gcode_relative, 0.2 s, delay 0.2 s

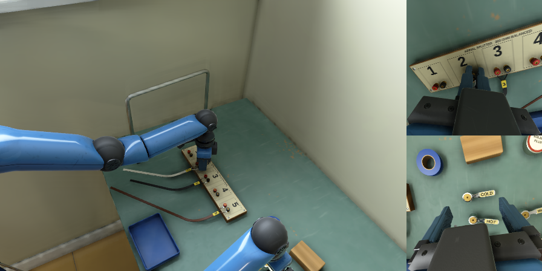R 596 -288 94, 29 -4 -96, -10 -100 1, 94. L 697 118 37, 0 0 -100, -64 -76 0, 11. Camera 210 -399 888, 49 52 -70, 76 -64 5

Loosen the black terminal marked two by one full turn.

T2 G91 G1 X0.0 Y0.0 Z0.0 A0.0 B0.0 C0.0 S25.9
